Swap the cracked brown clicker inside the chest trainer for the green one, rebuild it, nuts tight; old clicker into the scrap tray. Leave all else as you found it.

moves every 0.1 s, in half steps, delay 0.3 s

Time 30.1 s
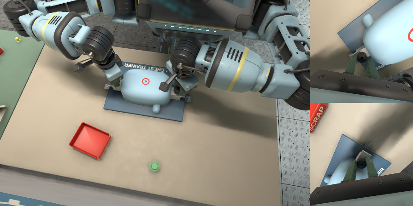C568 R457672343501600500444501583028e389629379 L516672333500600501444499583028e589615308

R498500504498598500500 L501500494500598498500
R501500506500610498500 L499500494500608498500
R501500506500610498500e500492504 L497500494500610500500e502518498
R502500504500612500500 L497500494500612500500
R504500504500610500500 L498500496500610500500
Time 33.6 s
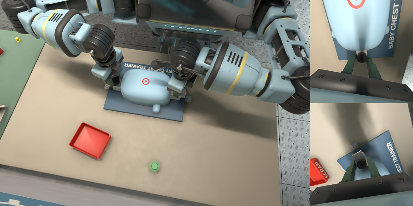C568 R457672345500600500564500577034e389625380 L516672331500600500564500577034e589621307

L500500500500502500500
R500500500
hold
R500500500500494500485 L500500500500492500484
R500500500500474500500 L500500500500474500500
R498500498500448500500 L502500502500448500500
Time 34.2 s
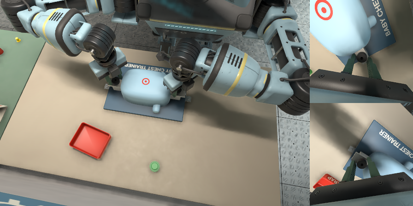C568 R457672345500600499581500559034e389625380 L515672331500600500581500559034e588622307

R498500496500418502500 L502500504500418500500e502486500
R498500496500398502500 L502500504500398500500
R499500494500392502500 L503500506500392500500e504478504
R499500494500388502500e501502494 L501500506498388500500
R501500494500386502500 L499500506498386500500
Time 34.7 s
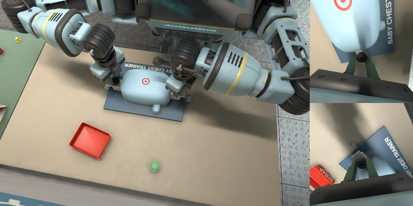C568 R456672344500600499544500590028e389627380 L516672332500600500544500590027e589620307

R502500496500392502500 L499500506498392500500
R502500498500434502500 L498502502498434500500
R500500500500476502500 L500502500498478500500
R500500500 L500502500
hold
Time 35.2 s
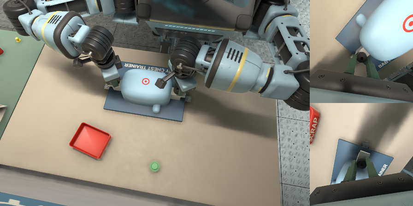C568 R456672343501600500448501585028e389629379 L516672333500600501448499585027e589615308

R500500500500504502510 L500502500498504500510
R500500502500522502507e498494500 L500502500498522500507
R498500502500546502500 L502500498500546500500
R498500504500576500500 L502498496500576500500e502510498
R498500504500600500500 L499500494500600500500
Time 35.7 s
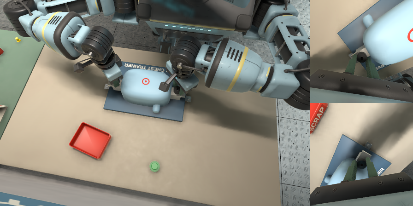C568 R457672343501600500447500585037e389628379 L516672333500600500446500584037e589616308

R501500506498608500500e498492502 L499500494500608500500
R501500506498610500500 L499500494500610500500
R502500504500612498500 L499500494500612500500e498512496
R502502504500610498500e502490502 L496500496500610498500
R502500504500578498500 L496500496500578500500
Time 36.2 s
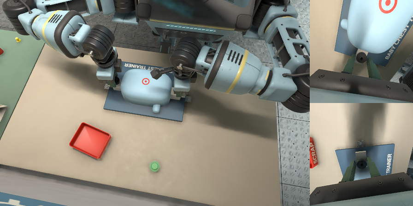C568 R456672344500600499527501596035e389627380 L516672332499600500527500596034e589620307

R502498502500532500500 L500500498500532500500
R500500500500506500500
L500500500
R500500500500500500484 L498500500500500500484
R500500500500484500500 L500500502500484500500
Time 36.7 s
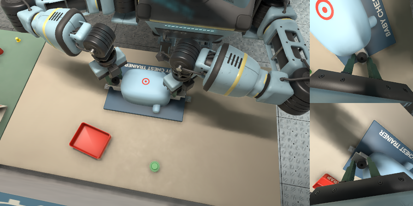C568 R457672345500600500581500559035e389625380 L516672331500600500581500559034e588622307

R498500498500462500500 L502500502500462500500
R498500496500434500500 L502500502500434500500
R498500496500406502500 L502500504498408500500
R499500494500392502500e502502496 L503500506498394500500e502478504
R499500494500388502500 L501500506498388500500
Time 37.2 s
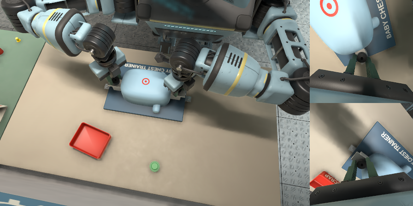C568 R457672345500600500567500574027e389626381 L516672331500600500567500574027e589621307

R501500494500388502500 L501500506498386500500
R501500494500386502500e503502488 L499500506498386500500e498478504
R502500496500410502500 L498500504498410500500
R502500498500456502500 L498500502498456500500
hold
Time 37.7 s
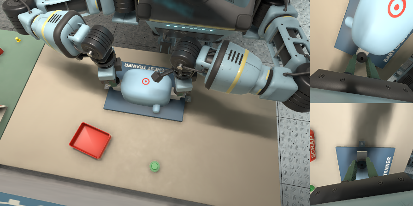C568 R456672343501600500472500596027e389628380 L516672333500600501471499596027e589616308

hold
R500500502500522502510 L500500498498522500510
R500500502500548502507 L502500498498548500507
R500500504500576502500 L502500496498578498500e498508498
R499500506500600500500 L501500494500600498500
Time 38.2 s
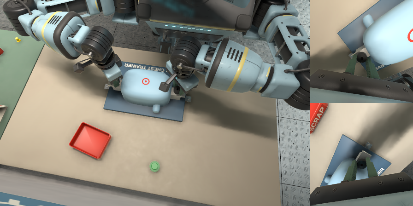C568 R456672343501600500446500584027e389628379 L516672333500600501446499584028e589616308

R499500506500610500500e499488510 L499500494500608500500
R501500506500610500500 L497500494500610500500
R503500506498612500500 L499500494500612500500e496512498
R502500504498610498500 L498500496502610500500
R502500502500578498500 L498500498500578500500
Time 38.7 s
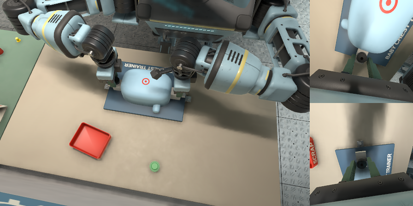C568 R456672344500600500527500596034e389626380 L516672332500600500526500596034e589620307

hold
R500500500500506500500 L498500500500506500500
hold
L500500500
R500500500500498500484 L500500500500498500484
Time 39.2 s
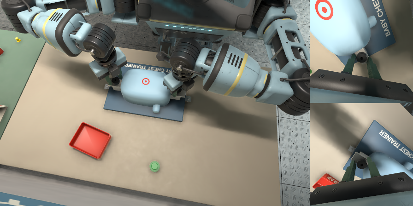C568 R457672345500600500581500559034e389626380 L515672331500600500581500559034e588623307

R500500500500484500500 L502500500500484500500
R500500498500464500500 L502500500500462500500
R498498498500434500500 L502498502498434500500
R498498496500406502500e502498500 L502498504498408500500e504478504
R497498494500392502500 L502498504498392500500
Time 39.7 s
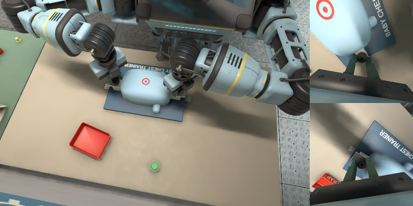C568 R457672345500600499575500566028e389626380 L515672331500600500575500566027e588622307

R499496494500390502500 L503496506498388500500
R501496494500388502500 L501496506498388500500e499472506
R501494494500384502500 L499494506498386500500
R502494496500410502500e503498492 L498494504498410500500
R502494498500458502500 L500494502498456500500
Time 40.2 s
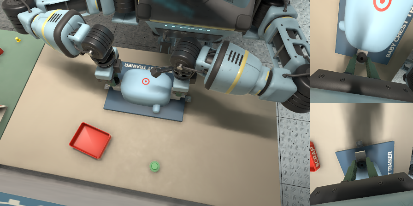C568 R456672343501600500493500600028e389628380 L516672333500600501492499600027e589617308

R500494500500490502500
hold
hold
R500494502500522502510 L502494500498522498510
R500496502500548502507 L502496498498548498507
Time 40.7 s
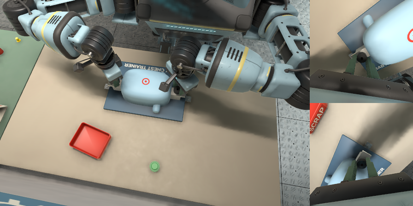C568 R456672343501600500444501583028e389628379 L516672333500600501444499583027e589615309

R499500506500576502500 L502496496498576500500
R499502506500598500500e498492504 L502496496498600500500e500512498
R501502506500608500500 L502498496500610498500
R501502506500612500500 L499504494500610498500
R503504506500612498500 L497504494500610500500e498516496
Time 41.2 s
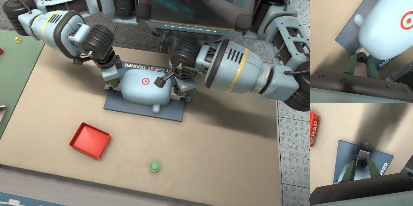C568 R456671343500600500485500599035e389627380 L516671333499600500485499599034e589618308

R503502506500610498500e500492504 L496502496500610500500
R502500504500578498500 L498502498500578500500
R502500500500530500500 L500502498500532500500
R500500500500506500500
hold
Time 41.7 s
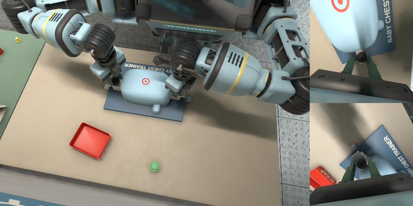C568 R457672345500600500577500564035e389626380 L515672331500600500576500565034e588622307

R500500500500498500484 L500500502500498500484
R500500500500484500500 L500500502500484500500
R500500498500462500500 L500500502500462500500
R498498496500434500500 L502498502500434500500
R498498496500406502500e502500498 L502498504500406500500
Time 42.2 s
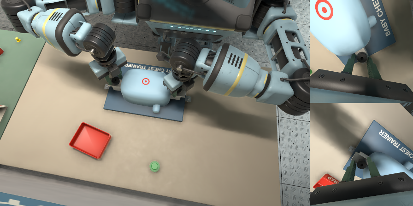C568 R457672345500600500580500560029e389626380 L515672331500600500580500560028e588622307

R499498494500392502500 L503496506498392500500
R499496494500388502500 L501496506498388500500e500476504
R501496494500388502500 L501496506498388500500
R501494494500386502500 L499494506498386500500e501470506
R502494496500410502500 L498494504498410500500
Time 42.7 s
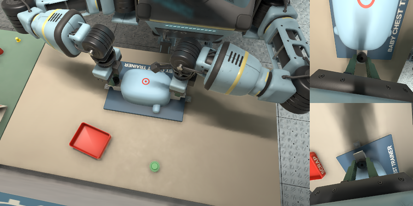C568 R456672344500600500514500599028e389627380 L516672332500600500514500599027e589619308

R502494498500458502500e501492494 L498494502498456500500
R502494500500490502500
L500494500
hold
R500494502500512502510 L500494500498512500510
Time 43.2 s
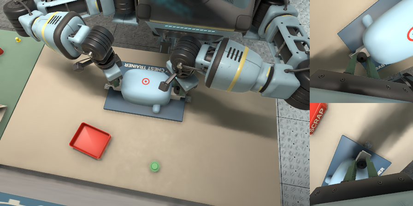C568 R456672343501600500445501583028e389628379 L516672333500600501444499583027e589615309

R500494502500532502506 L500494498498534500507
R500498504500562500500 L502498498498562498500
R498504504500592500500 L502504496500592498500e500516496
R499504506500608500500 L501504494500610498500
R501502506500614498500 L499502494500614500500
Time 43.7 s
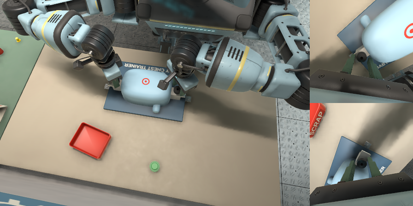C568 R457671343500600499454500589037e389627379 L516671333499600500454499589036e589615308

R501502506500612498500e499494506 L499502494502612500500e498520496
R503502506500612498500 L497502494500610500500
R502502504500594498500 L498502496500594500500
R502500502500550500500 L498502500500550498500
hold
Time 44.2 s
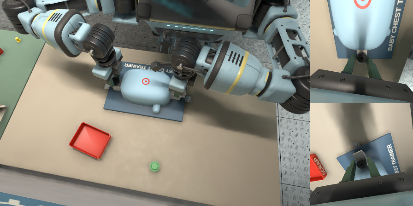C568 R457672344500600499557500582034e389626380 L516671331500600500557500582034e589622307

R500500500 L500500500500502500500
hold
hold
R500500498500478500485 L500500500500478500484
R498500498500454500500e498498504 L502498502500452500500e502486502
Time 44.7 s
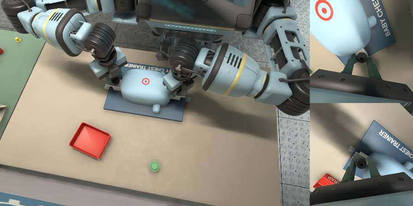C568 R457672345500600499581501559034e389626380 L515672331500600500581500559034e588623307

R498498498500424500500 L502498502498424500500
R498498496502400502500 L502496504498400500500
R497496494502390502500 L503496506498390500500e502478504
R499496494500390502500e501502494 L501496506498388500500
R501494494500388502500 L501494506498386500500
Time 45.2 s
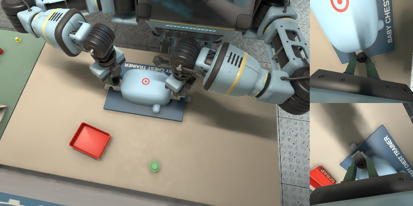C568 R456672344500600500548500588028e389627380 L516672332500600500548499588027e589621307

R502494496500388502500 L499494506498388500500
R502494496500422502500e503498494 L498494504498424500500e499474506
R500494498500468502500 L500494502498470500500
R500494500
hold
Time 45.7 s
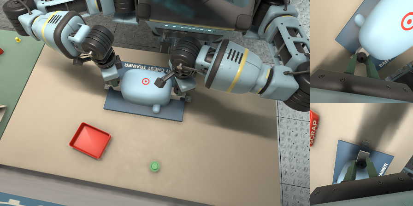C568 R456672343501600500450501587028e389628379 L516672333500600501449499586027e589615308

R500494500500502502510 L500494500498502498510
R500494502500518502506 L502494500498518498507
R498496504500540502500 L502494498498540500500
R498502504500570500500 L502502496498570498500
R498504504500596498500e498496504 L501504494500596498500
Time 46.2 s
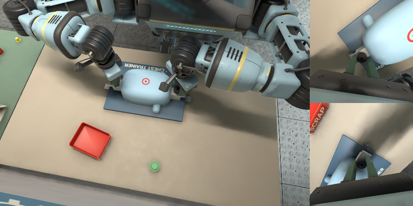C568 R457671343501600499446501584038e389628379 L516671333500600501446499584034e589614309

R501504506500608498500 L500502496500608500500
R501502506500612498500e501492506 L500502496500610500500
R503502506500612500500 L499504494500612498500
R502502504500612500500 L495502494500612500500e494514499
R502502502500586498500 L496502496500586500500
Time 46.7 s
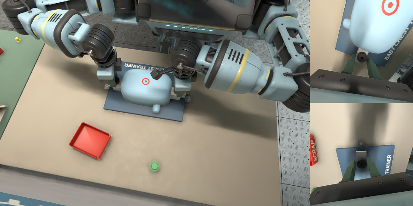C568 R456671344500600499522501597034e389626380 L516671332500600500522500597034e589620307

R500500502500540498500 L498500498500540500500
hold
L500500500500500500500
R502500500500500500500
hold
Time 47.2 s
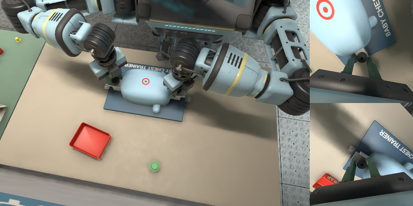C568 R457672345500600500581500559034e389626380 L515672331500600500581500559034e588623307

R500500500
R498500500500488500485 L500500502500488500484
R498498498500468500500 L502500502500468500500
R498498498500440500500e502496502 L502498502500440500500
R498498496500412502500 L502498504500412500500
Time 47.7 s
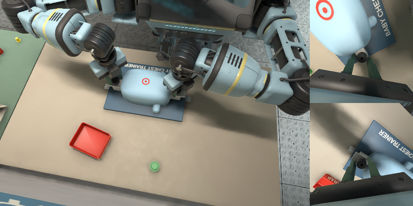C568 R457672345500600500579500562029e389626380 L515672331500600500578500562028e588622307

R497496494500396502500 L502496504500396500500e504478504
R499496494500388502500 L501496506498388500500
R501494494500386502500e501504492 L501496506498388500500
R501494494500386502500 L499494506498386500500
R502494496500404502500 L498494504498402500500
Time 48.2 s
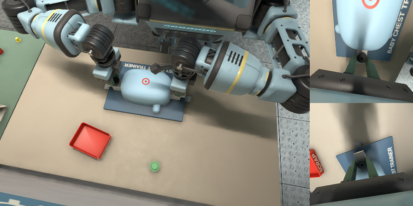C568 R456672344501600500519500598028e389627380 L516672332500600500518500598027e589620308

R502494498500446502500 L498494502498446500500
hold
L500494500
hold
R500494502500508502510e502488498 L500494500498508500510
